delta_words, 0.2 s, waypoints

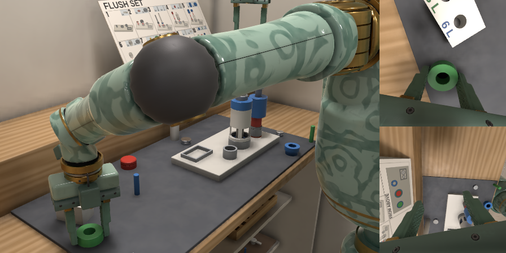R 183 184 1250, 0 100 0, 93 -1 -36, 68. L -178 455 605, 0 100 0, 90 0 44, 47. Base. Camera 483, 0 38 93, 100 -1 0

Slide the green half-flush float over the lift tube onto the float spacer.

R right 0 L right 12 up 17 away 14 tipaway 0 close 10 B500500500
